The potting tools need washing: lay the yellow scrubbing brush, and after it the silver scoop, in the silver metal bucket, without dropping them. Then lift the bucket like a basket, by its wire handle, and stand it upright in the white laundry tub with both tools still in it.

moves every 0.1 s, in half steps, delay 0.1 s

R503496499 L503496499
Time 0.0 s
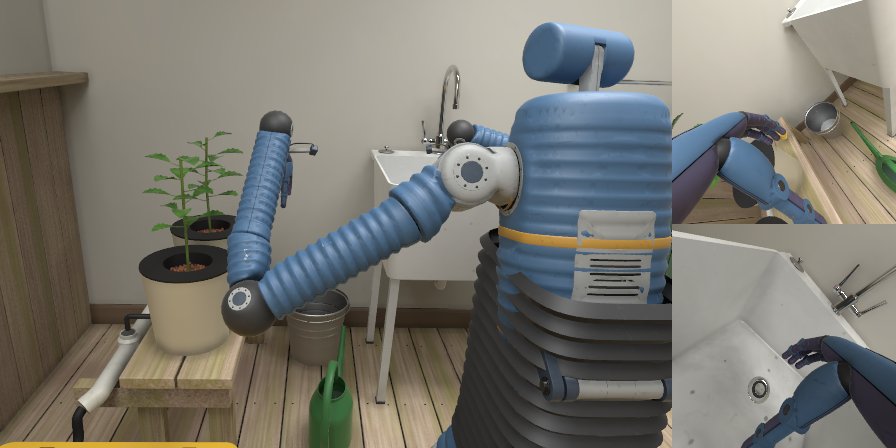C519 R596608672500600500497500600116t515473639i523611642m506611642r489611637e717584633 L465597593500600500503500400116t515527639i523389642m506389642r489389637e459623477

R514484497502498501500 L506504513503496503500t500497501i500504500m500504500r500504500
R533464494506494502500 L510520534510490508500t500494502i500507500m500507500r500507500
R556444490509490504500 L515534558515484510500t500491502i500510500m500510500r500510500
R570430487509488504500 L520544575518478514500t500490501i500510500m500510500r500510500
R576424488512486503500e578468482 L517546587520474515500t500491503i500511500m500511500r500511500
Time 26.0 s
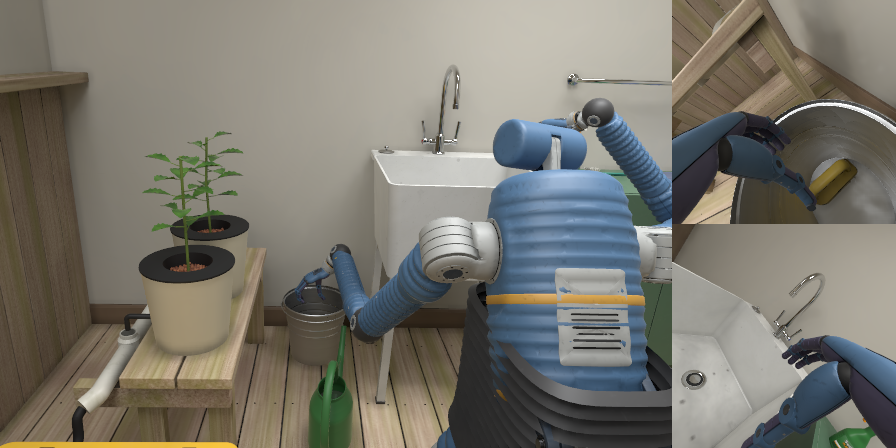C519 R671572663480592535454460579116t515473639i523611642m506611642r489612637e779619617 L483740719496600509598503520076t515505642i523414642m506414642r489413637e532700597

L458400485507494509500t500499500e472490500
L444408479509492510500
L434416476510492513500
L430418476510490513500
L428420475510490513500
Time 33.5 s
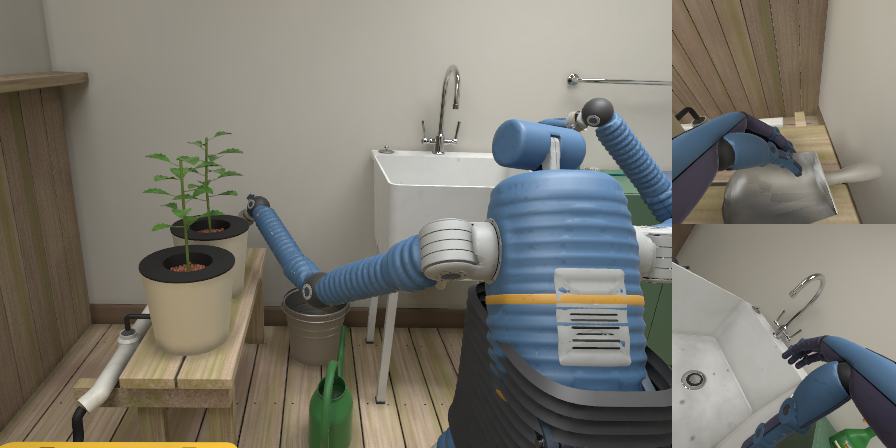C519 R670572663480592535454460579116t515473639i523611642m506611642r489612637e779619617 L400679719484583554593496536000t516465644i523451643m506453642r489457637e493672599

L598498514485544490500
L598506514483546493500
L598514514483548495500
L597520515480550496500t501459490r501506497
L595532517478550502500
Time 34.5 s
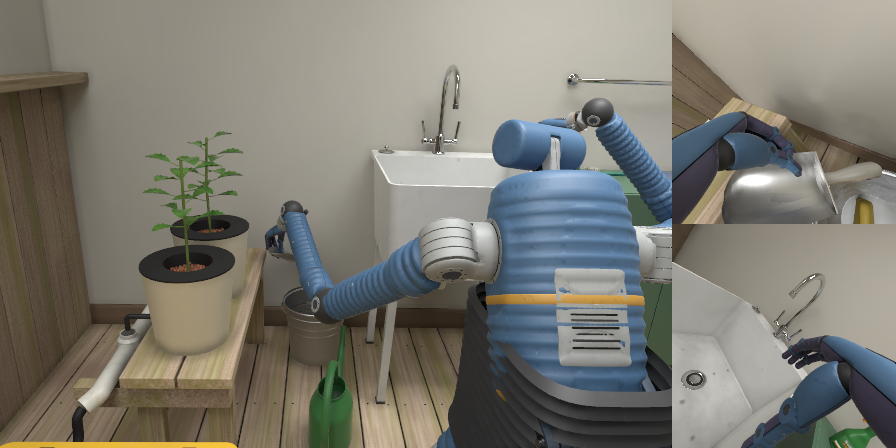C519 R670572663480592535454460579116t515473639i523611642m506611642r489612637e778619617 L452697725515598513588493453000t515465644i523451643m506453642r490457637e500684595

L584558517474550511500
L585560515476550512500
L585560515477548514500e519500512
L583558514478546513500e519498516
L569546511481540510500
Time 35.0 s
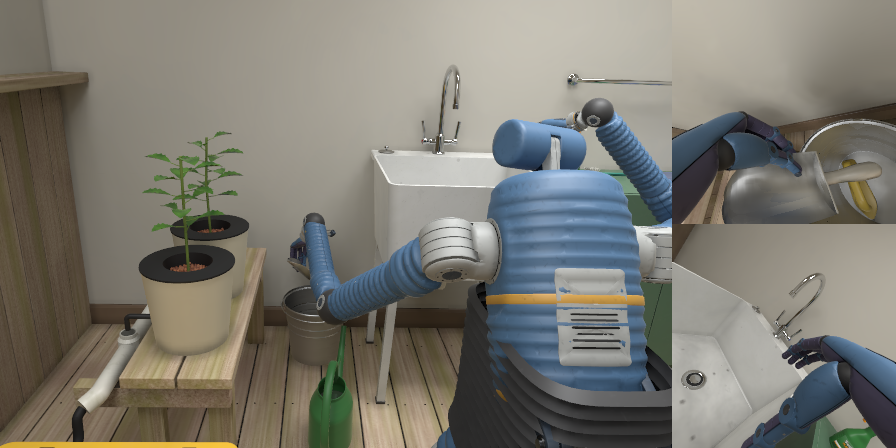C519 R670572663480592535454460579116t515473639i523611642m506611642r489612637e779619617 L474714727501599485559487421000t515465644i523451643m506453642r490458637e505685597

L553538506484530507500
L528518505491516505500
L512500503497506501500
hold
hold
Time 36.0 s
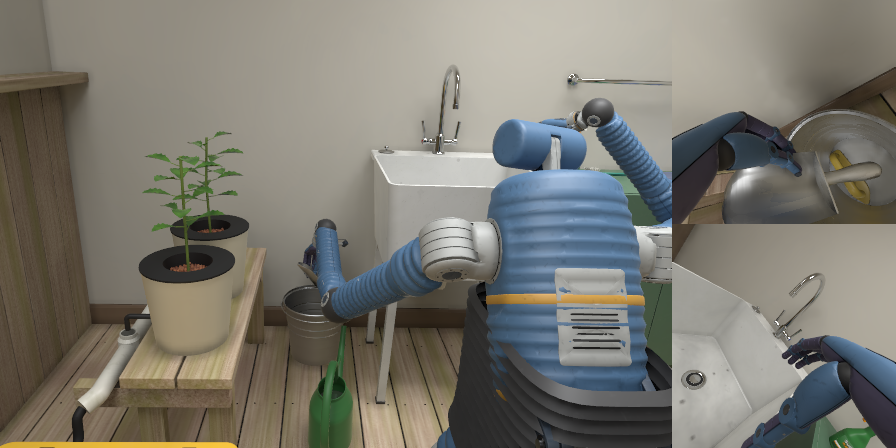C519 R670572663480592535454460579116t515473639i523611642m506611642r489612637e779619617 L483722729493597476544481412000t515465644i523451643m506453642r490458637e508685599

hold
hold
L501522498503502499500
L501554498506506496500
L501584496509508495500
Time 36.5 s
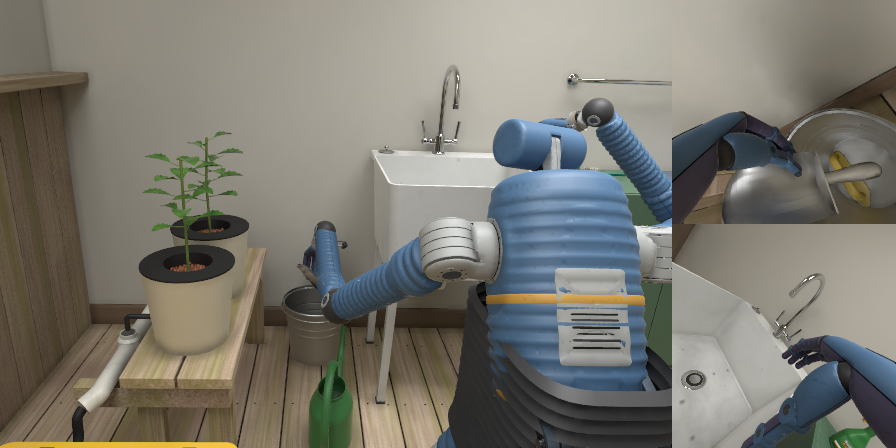C519 R670572663480592535454460579116t515473639i523611642m506611642r489612637e779619617 L483726729493597477543482411000t515465644i523451643m506453642r490458637e508686599

L501594498513508494500t500459490i495524486m499512494r501507496
L501600498513508494500
L501602496513510494500
L503602497513510494500
L503602497514510493500
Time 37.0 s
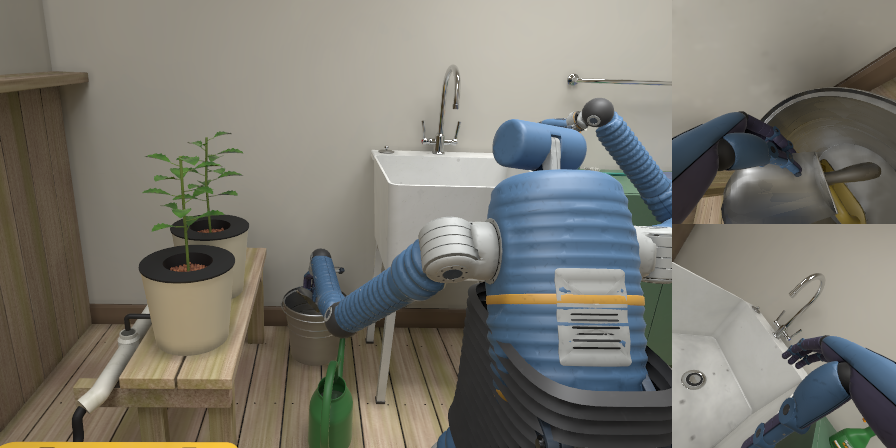C519 R670572663480592535454460579116t515473639i523611642m506611642r489612637e779619617 L484753729497599488534489407000t515465644i523451643m506453642r490458637e511694592

L501592498511508494500
L499582497510506496500
L501558498508506497500
L501540496505504498500
L502526501
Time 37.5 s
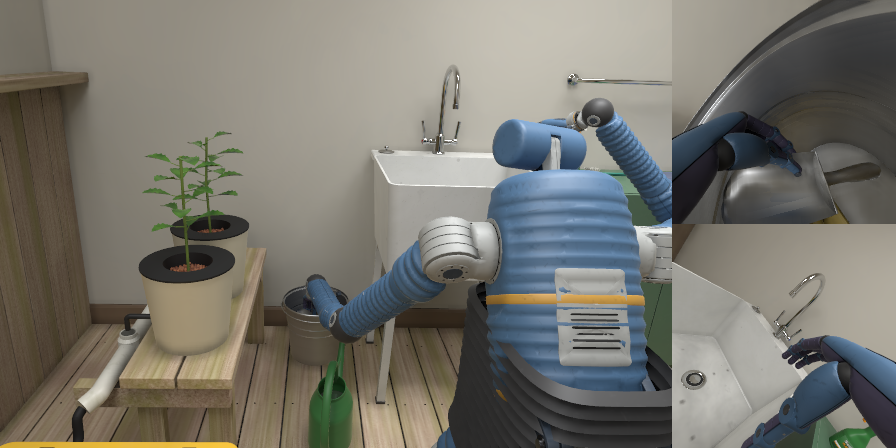C519 R670572663480592535454460579116t515473639i523611642m506611642r489612637e779619617 L484776729502600496528496404000t515465644i523451643m506453642r490458637e515698591

L503526499503500499500
L500524500
L499526497
L500524500
L501522498
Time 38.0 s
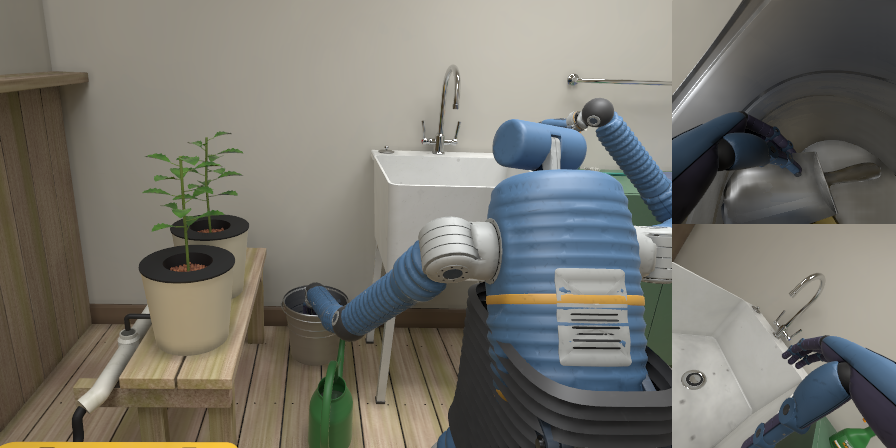C519 R670572663480592535454460579116t515473639i523611642m506611642r489612637e779619617 L484784729502600498527497404000t515465644i523451643m506453642r490458637e517697593

L501510498
Lr500503498
hold
hold
L501510496t500468494i496519490m500509495r500502499
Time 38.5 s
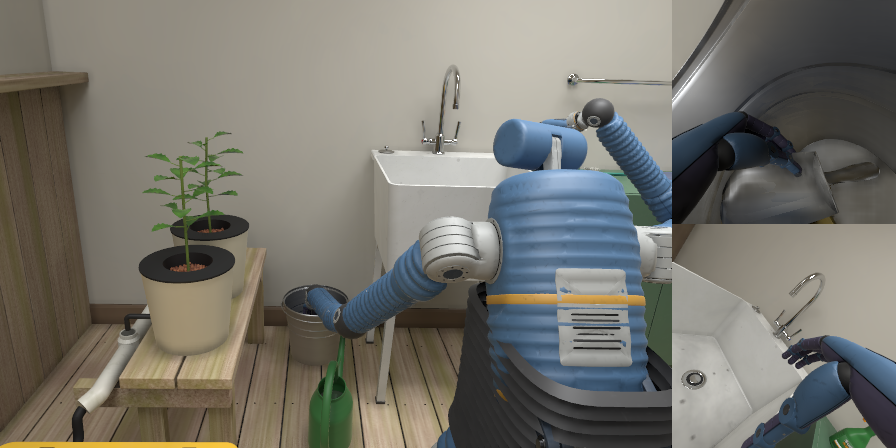C519 R671572663480592534454460579116t515473639i523611642m506611642r489612637e779619617 L484785730502600498527498404000t515465644i522451643m506453642r490459635e518696594

L501514496t500489499i499507497m500503498r500501500
L500516494t500501500i501500500m500499500r500500501
L500518494i501499500r500499501
Li500499500m500499500r500497501
Lt499499500i500499500m500498500r500496502
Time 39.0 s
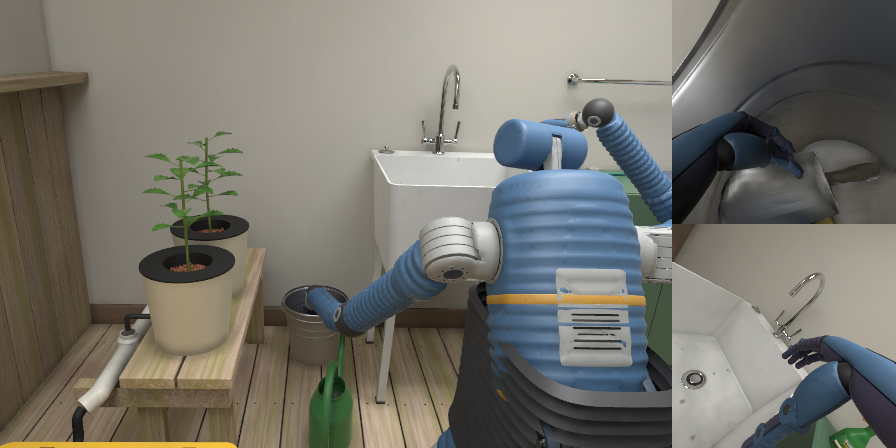C519 R671572663480592535454460579116t515473639i523611642m506611642r489612637e779619617 L484786730502600498527498404003t517469644i522450643m506453642r490460633e518695595

Lt498501500i501497500m500496500r500493503
Lt497505501i500494500m500491500r500487504
Lt497510501i500491500m500489500r500477505
R499494497 L502510494t496515500i500490499m500489500r500476505
R498480495e496496500 L501492498t497515499i501492499m500491500r500469507e506480511
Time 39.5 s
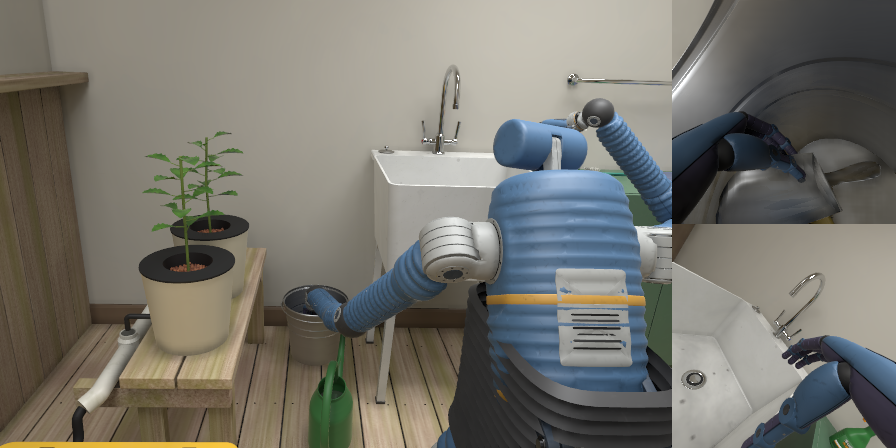C519 R671572663480592534454460579116t515473639i523611642m506611642r489612637e779619617 L484787730501600498528497404019t516476645i522442643m506442642r490453631e518696595

R499460493503500499500e493480497 L500466504503502499500r500473506e511452520
R500440489e493462491 L499432513t501501500r499495501e516424524
R502438490e494458489 L500430504t501496500r499505500e516418524
R501452498e494468489 L501450496500500500500t501495500r499508499e517422522
R499462504e494474487 L501464492e518424525
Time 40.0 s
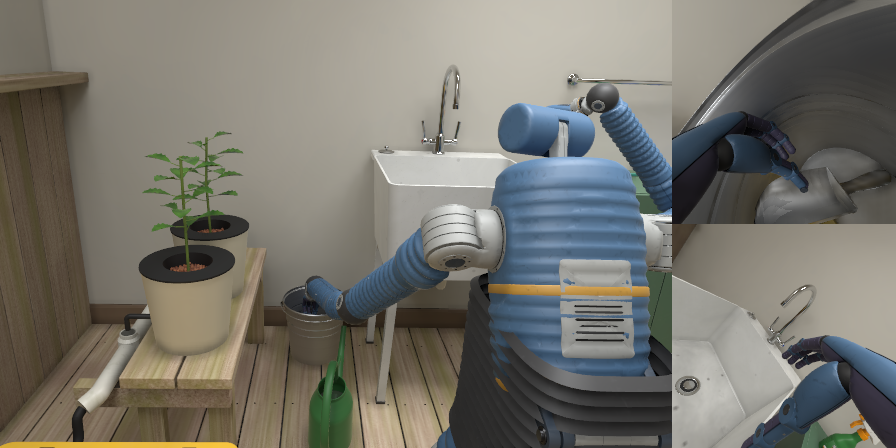C519 R671559661480591536454459578116t515473639i523611642m506611642r489612637e777610616 L484775732502600499527499404034t514484644i523435642m506435642r489431638e520685597

R500466504e498474484 L501466492498500499500r500502500e519416529
R501474503e499480480 L501476487e520404541
R500492504497500501500e501496481 L502496484497500501500e524392559
R499504504e500508489 L503506486e516428547
Re499512497 Le506472524
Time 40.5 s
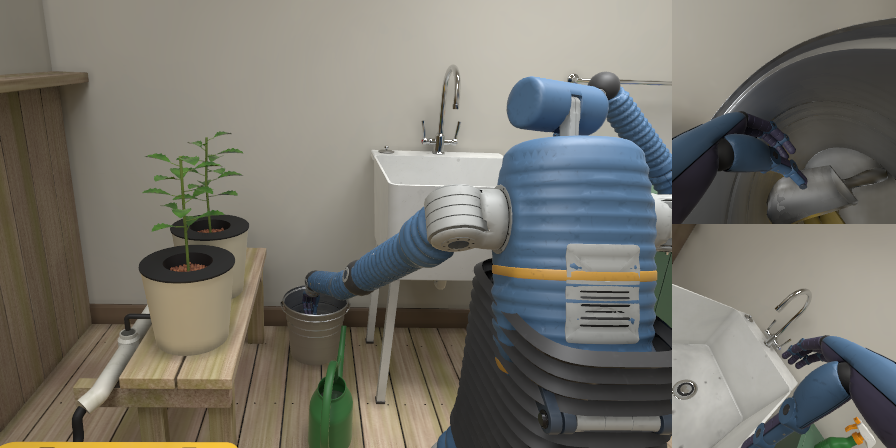C519 R671553662479592534454460579116t515473639i523611642m506611642r489612637e776603612 L484770730502600498527498404031t515482644i523435642m506435642r489434638e524663604

Le503498510
Le503494510
hold
hold
L502490494
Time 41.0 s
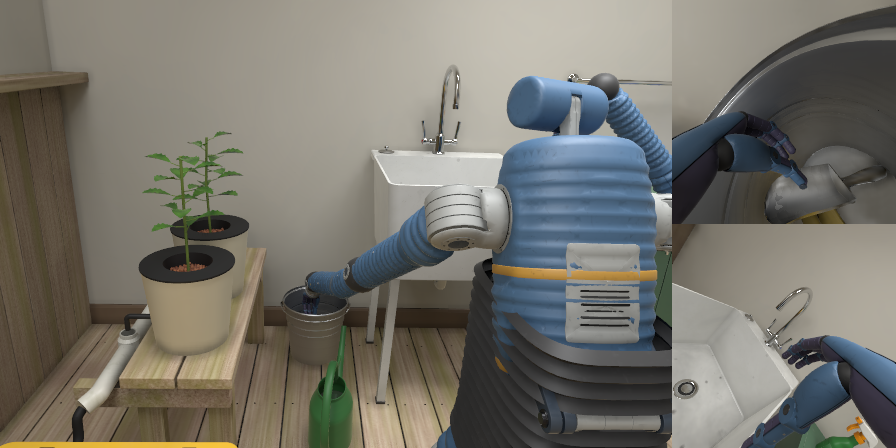C519 R670554663479592534454460579116t515473639i523611642m506611642r489612637e776603612 L484771730502600498527498404031t515482644i523435642m506435642r489434638e525661605

L501472496t500504500i500496500m500496500r500496500
L501452496t500508500i500492501m500493500r500493500
L503440497t500509499i500492500m500492500r500492500
L503434497i500495500
L505424498
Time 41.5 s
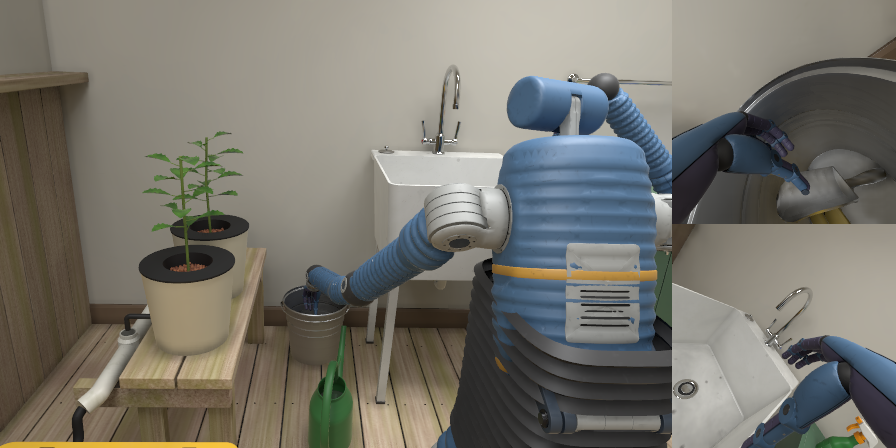C519 R670554662479592534454460579116t515473639i523611642m506611642r489612637e776603612 L485762730501600498527498404047t515489644i523428642m506427642r489427638e523669597

L506410500499498497500t500502500
L504398501498496495500
L496396499494492493500
L483416493485482483500
L470436490478474474500
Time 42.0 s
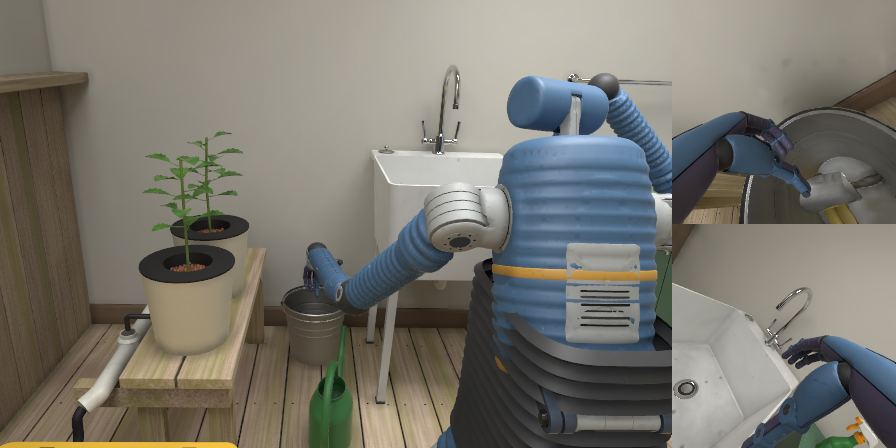C519 R670554663479592534454460579116t515473639i523611642m506611642r489612637e776603612 L485738729506600495532493405050t515491644i523427642m506426642r489425638e519673590

L460462486474468468500
L455482482471462465500
L454490479470460467500
L456490476473458470500
L460492471477454476500
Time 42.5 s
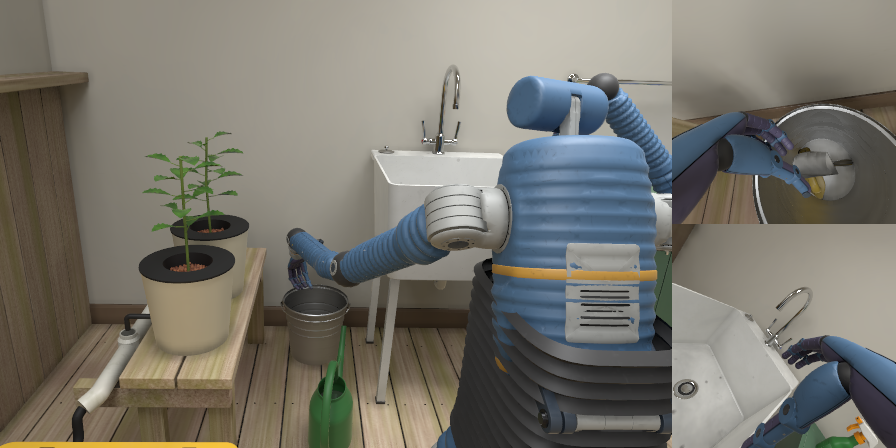C519 R670554663480592534454460579116t515473639i523611642m506611642r489612637e776603612 L475731724540589478553458426050t515491644i523427642m506426642r489425638e514656604

L464494466479448483500
L469494464480446492500
L473494461482444501500
L482494460485444509500
L488496461490444515500
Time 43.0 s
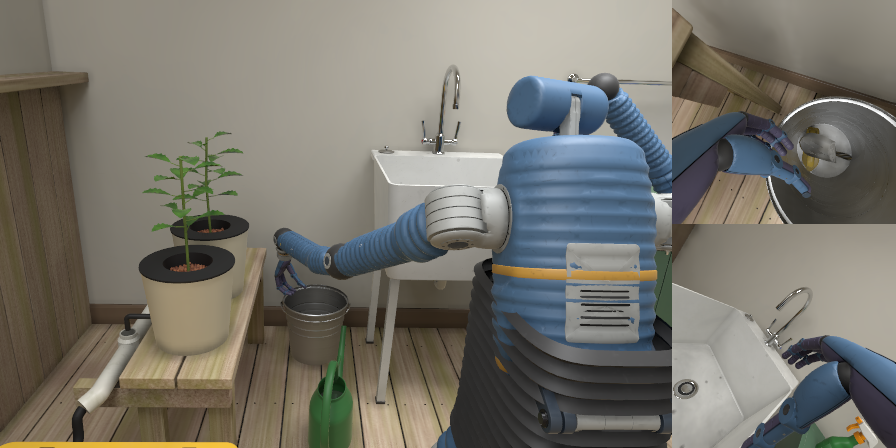C519 R670554663479592534454460579116t515473639i523611642m506611642r489612637e776603612 L467730716558581489575442469050t515491644i523427642m506426642r489425638e509650605

L491494464490446520500
L493496465489446522500
L493496465489446522500
L493498465487446521500
L493496465488444519500
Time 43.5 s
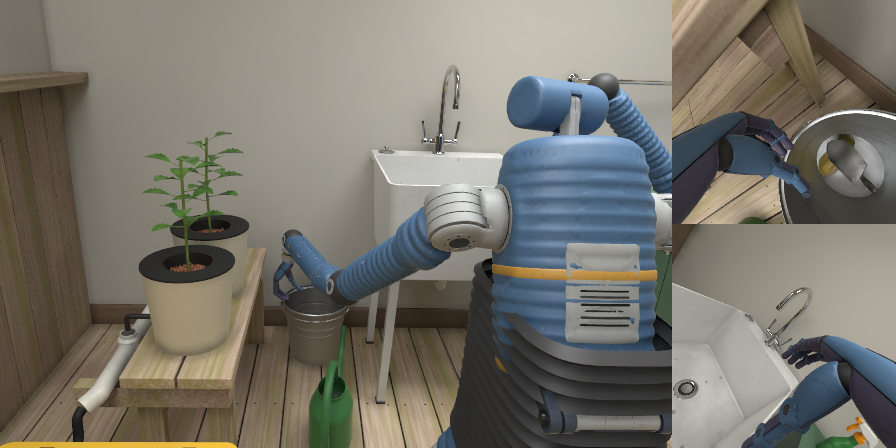C519 R670554663479592534454460579116t515473639i523611642m506611642r489612637e776603612 L464731707542590508589457518050t515491644i523427642m506426642r489425638e512666593

L495496465490446520500e510512496
L495500465489446522500
L493498469489448522500
L497498475491458516500
L497496481493468512500
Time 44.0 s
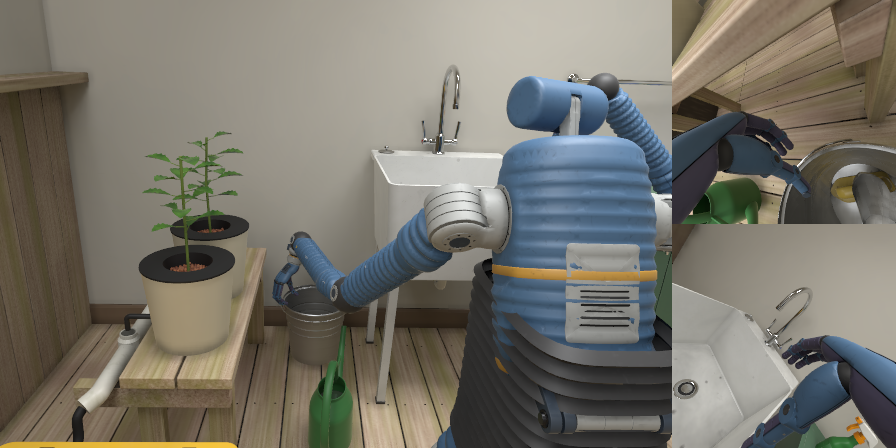C519 R670554663479592534454460579116t515473639i523611642m506611642r489612637e776603612 L460731698518597514574477563050t515491644i523427642m506426642r489425638e515671590

hold
L501496498497496501500
L501496498
L501496498500500500500
L501500498
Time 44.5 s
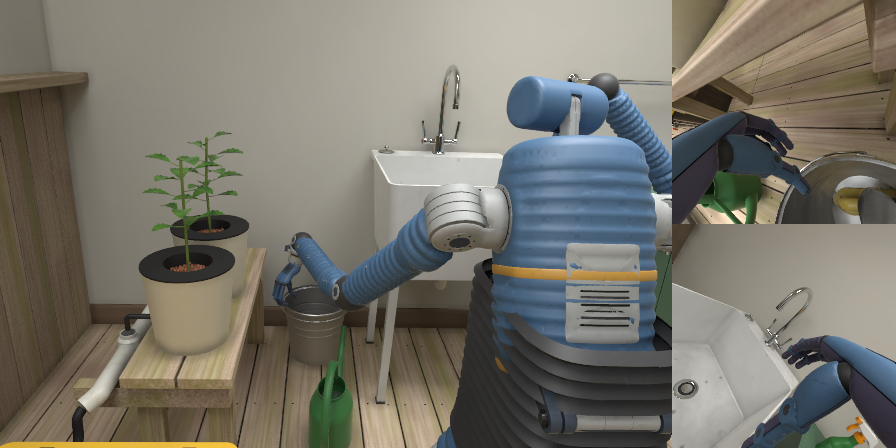C519 R670554663479592534454460579116t515473639i523611642m506611642r489612637e776603612 L460732697513598513568481571050t515491644i523427642m506426642r489425638e516670592

L502522501500502500500
L501546503497504501500
L500562504496504500500
L500566504496504500500
L501564503497504501500
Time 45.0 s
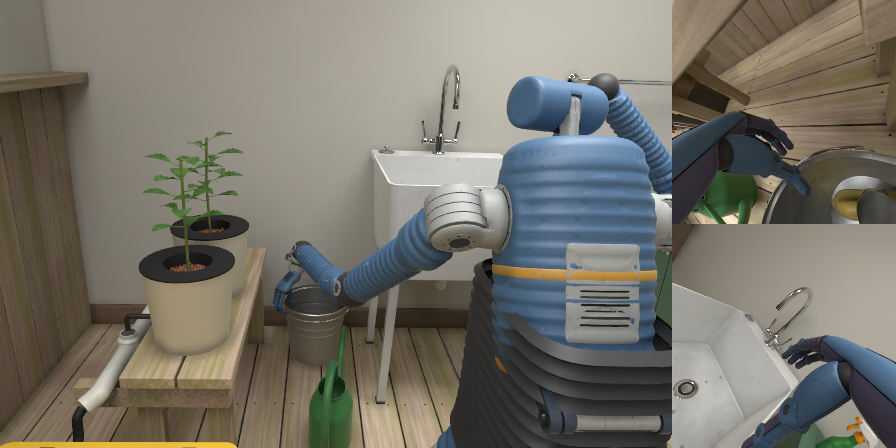C519 R670554663479592534454460579116t515473639i523611642m506611642r489612637e776603612 L460743697513599511570483570050t515491644i523427642m506426642r489425638e517668594

L503558503497504501500
L511538511
L519516516
L521494517
L518478514
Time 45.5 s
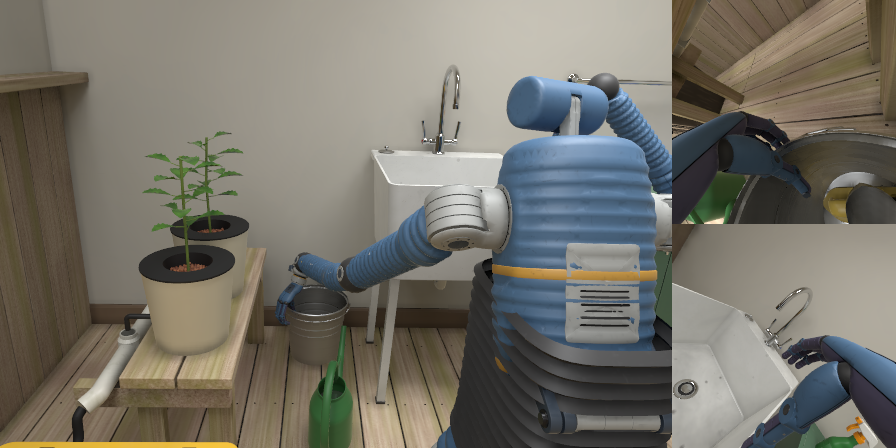C519 R670554663479592534454460579116t515473639i523611642m506611642r489612637e776603612 L462755700513599508571485568050t515492644i523427642m506426642r489425638e520660604

L512464507
L506460500
L500462496
L496462494
L496466494
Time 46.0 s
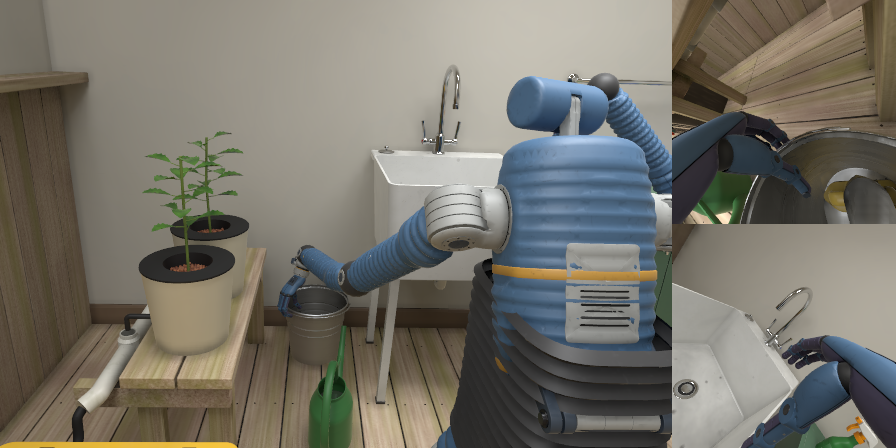C519 R670554663479592534454460579116t515473639i523611642m506611642r489612637e776603612 L464747702513599509571485568050t515492644i523426642m506426642r489425638e521663602

L499464497
L506464502
L512464507
L516464513
L518464514
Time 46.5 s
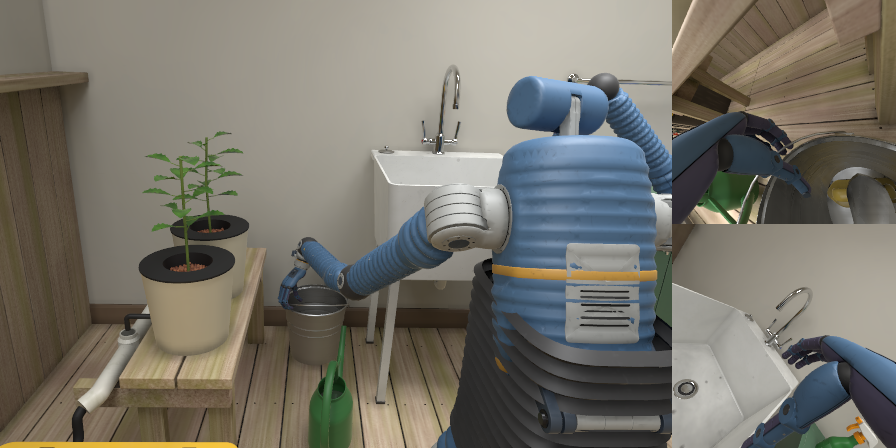C519 R670554663479592534454460579116t515473639i523611642m506611642r489612637e776603612 L465738703513599509571485569051t515492644i523425642m506425642r489425638e520665600

L511476509i499502500
hold
hold
hold
L499486502501492498500t500499500m500502500r500502500
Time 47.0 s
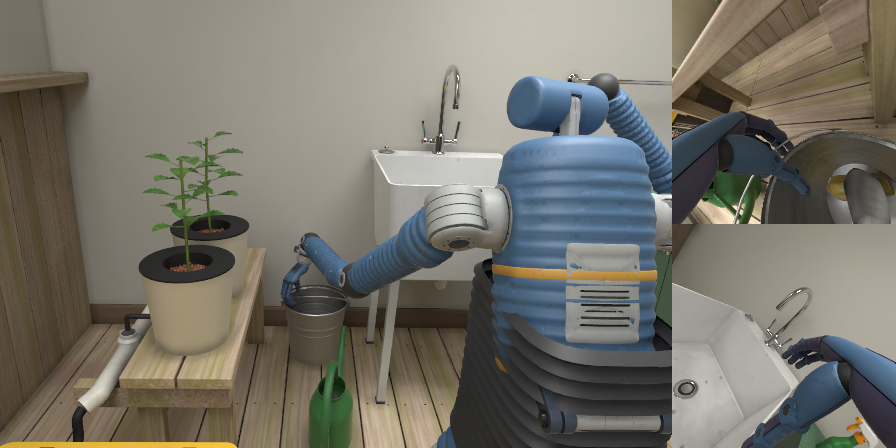C519 R670554663479592534454460579116t515473639i523611642m506611642r489612637e776603612 L467735705513599508571485569050t515492644i522426642m506426642r489425638e521664601

L500476506501484498500t500495500i501500500m500505500r500505500
L499470508501482498500m500505500r500505500
L500474506501480496500t500495500m500505500r500505500
L499472508501478496500t500495500m500505500r500505500
L503474508501478496500t500495500m500505500r500505500
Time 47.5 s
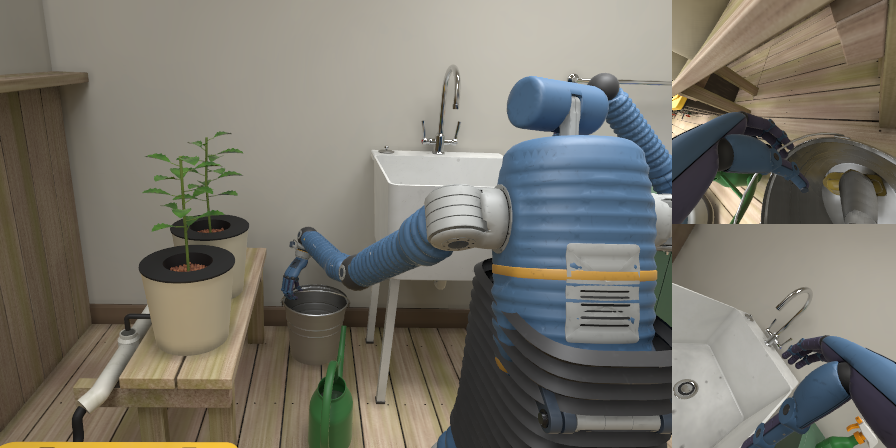C519 R670554663479592534454460579116t515473639i523611642m506611642r489612637e776603612 L467730707514598512559482578041t515485644i523426642m506432642r489431638e521659605

L509474506501480498500t500495500m500505500r500505500
L512476503501480498500t500495500m500505500r500505500
L512476503501478496500t500495500m500505500r500505500
L511476504501478496500t500495500m500505500r500505500
L515478506501480498500t500495500m500505500r500505500
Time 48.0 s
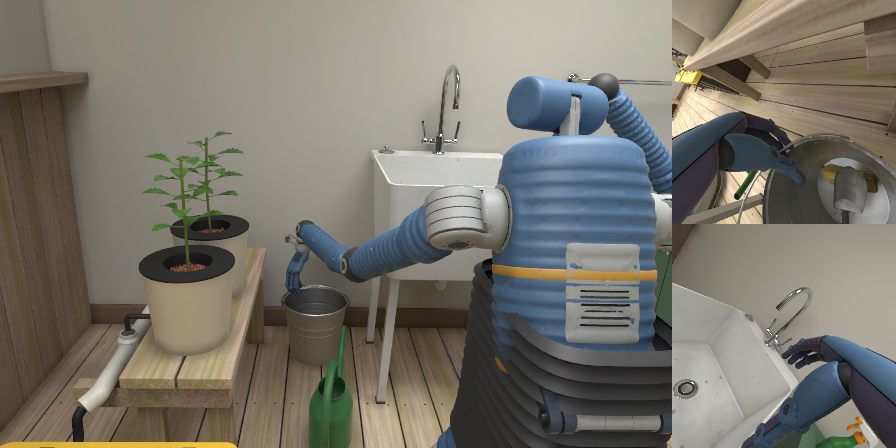C519 R670554663479592534454460579116t515473639i523611642m506611642r489612637e776603612 L469724709514598516542480589029t515477644i523426642m506440642r489440638e522654609

L517478507501480498500t500495500m500505500r500505500
L517480507501480496500t500496500m500505500r500506500
L516480509501478496500t500496500m500505500r500506500
L516482509501478496500t500496500m500506500r500506500
L516482509501480496500t500497499m500505500r500506500
